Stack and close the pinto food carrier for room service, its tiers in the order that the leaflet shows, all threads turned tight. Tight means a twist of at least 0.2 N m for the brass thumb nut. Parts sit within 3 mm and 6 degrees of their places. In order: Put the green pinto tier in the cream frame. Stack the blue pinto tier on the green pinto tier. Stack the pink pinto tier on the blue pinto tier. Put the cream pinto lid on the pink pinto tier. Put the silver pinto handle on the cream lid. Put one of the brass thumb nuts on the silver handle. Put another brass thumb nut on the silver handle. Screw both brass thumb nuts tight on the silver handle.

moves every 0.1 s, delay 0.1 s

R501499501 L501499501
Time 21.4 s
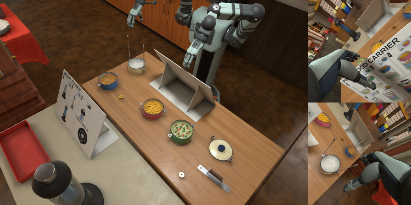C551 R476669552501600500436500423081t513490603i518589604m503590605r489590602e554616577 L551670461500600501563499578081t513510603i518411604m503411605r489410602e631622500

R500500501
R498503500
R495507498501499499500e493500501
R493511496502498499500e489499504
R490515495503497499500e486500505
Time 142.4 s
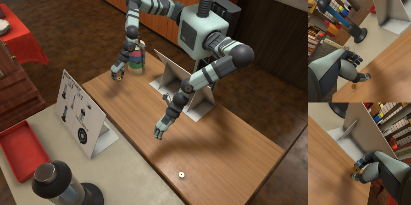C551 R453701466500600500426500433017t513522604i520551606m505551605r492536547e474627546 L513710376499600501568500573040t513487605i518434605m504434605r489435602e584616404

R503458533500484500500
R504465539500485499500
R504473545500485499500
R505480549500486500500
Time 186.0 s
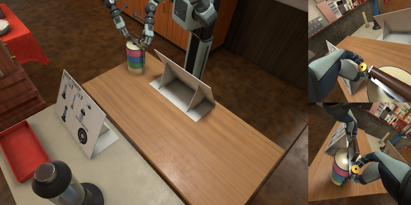C551 R460682543537593507520500402032t513517604i520561605m505561605r492534555e473620624 L488682517465592485466502594032t513483605i520439606m506438605r492466556e541594539

Rt500505500i500496500 L503499500i500507500m500505500
R502499500t500504500i500496500m500496500 Lt500495500i500507500m500505500
Rt500499500i500496500m500496500 L502499499t500500499i500502499m500505500
Rt500499500i500496500m500496500 Lm500505500
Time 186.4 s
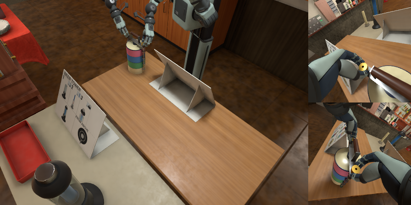C551 R460682543536593507520500402023t513521605i520556605m505556605r492534555e473620625 L488682517464592487466500594021t513478605i520445606m505445605r492466556e542594538

R502499499i500496500m500496500 Lm500505500
Ri500501500m500496500 L502499500500501500500t500498500i500502500m500501500
Rm500496500 Lt500492499i500504499m500502499r500500499
R501500501500501500500m500496500 Lt501486497i499506498m499504497r500500497
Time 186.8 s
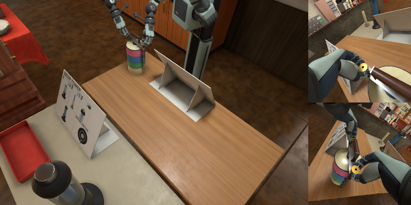C551 R461682543536593507520500402021t512519605i520554605m505552605r492534555e473620624 L488682517464592487467500594020t513480604i520446605m506448606r492466556e542594538

Rt500505499i500498500m500499500 Lt501484496i499507498m499506497
R502499501500502500500t501510498i500495499m500498498r500500498 L502499500500502500500
R502499501500511500500t501508498 L502499500500511500500i499508498r500500498
R501499502500523500500m500496498r500500497 L502499498500523500500r500500498
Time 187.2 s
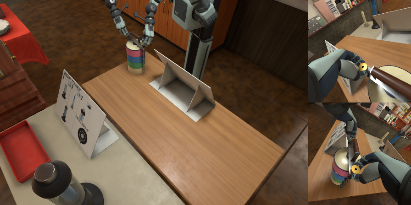C551 R460682543537593506515500401018t512522604i520553605m505552605r492534554e473619627 L488682517464592488471500596017t513477604i520447605m505448605r492466553e543593537

R501499503500537500500t501508498i499496499 L502500497500537500500t500486496m500506498r500500498
R502499503500548500500t501510498i499495499m499495499r500500498 L501500497501548500500
R502498503500548500500t502511498i499494499m499494498r500500498 L501500497501549500500i499506498r500500498
R502499502500544500500t502512497i499493498r500500498e508486507 L500500497500545501500
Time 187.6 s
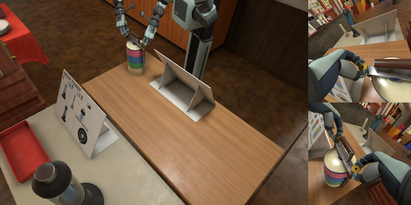C551 R460682544534593484457500410017t512523604i520554605m505552605r492534552e475612639 L488682517464593511529500596017t514477604i520448605m505448605r492466550e559590517

R502499502500542500500t503513497i499492498m500493497r500500498 L500500498500542501500
R502499502500541500500r500500498 L499500499501541500500t499486496r500499498
R503499502500542501500r500501498 L499499499501543501500
R504499502500544500500t503514496 L498499500500546501500
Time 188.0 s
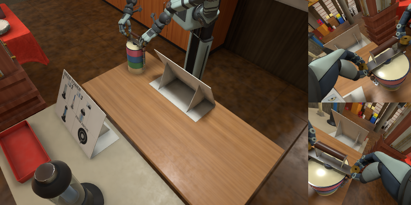C551 R460682544518593467411500453016t512522604i520552605m505550605r492534549e482604631 L487682516477592531580500560017t513477604i521448605m505448605r492465548e576602493

R504499502500549500500 L498499500500550501500
R503499501500544500500 L498499500500544501500r500499499
R503499501499535500500m500495498r500501499 L499499501499534501500e488513493
R502499502499521500500 L499499502499520501500
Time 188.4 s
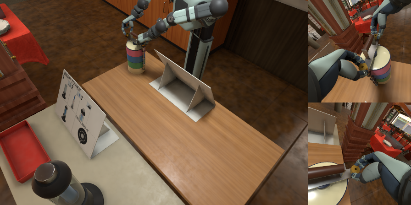C551 R461682545493593464402499517016t512522604i520552605m505550605r492535548e494601610 L487682516501592539600501497017t513477604i521448605m505448605r492464547e576611486

hold
R500499501t503513497r500501499 L501499501500502500500
Rt503509498i498495498m500497499
Rt503510498 L500499501
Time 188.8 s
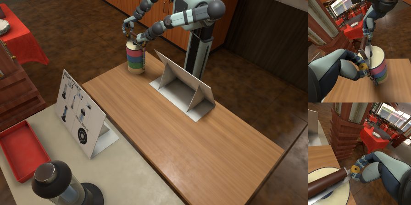C551 R461682545488593464404499529017t512522604i520552605m505550605r492536547e496602607 L487682516505592539599502484017t513477604i521447605m505447605r492464547e576612486

Ri499495498 Lt499488496
R500499501500501500500t501505499i500498499m500498499 Lt500495499i499503499m500503499
Rt499500500i501500500m500500499 Lt500501500i500499500m500499500
Rt500499500m500501500
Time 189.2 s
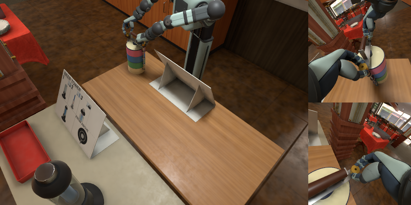C551 R461682545488593464405499530018t512521605i520553605m505551605r492536546e496602607 L487682516505592539599502484018t513478604i521447605m505447605r492464547e575612486

R500499501500501500500i500501500m500501500 L501499501500501500500i500499500m500499500
Rt501500500i500501500m500501500 Lt500501500i500499500m500499500
R501500501500500500500t501499500i500502500m500502500 Lt500502500i500498500m500498500
R502500501500498500500t501495499i500507500m500507500r500499501 L501499501500498500500t500506500i500493500m500493500r500501501
